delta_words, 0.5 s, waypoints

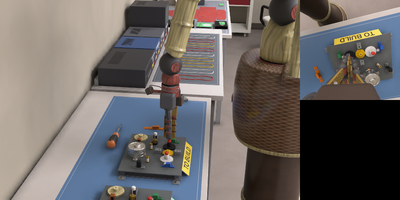R 73 765 1412, 0 100 1, -32 1 -95, 0. Base. Camera 847, 0 41 91, 100 0 0

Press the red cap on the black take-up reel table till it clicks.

R down 11 away 2 tipnear 1 B500500500
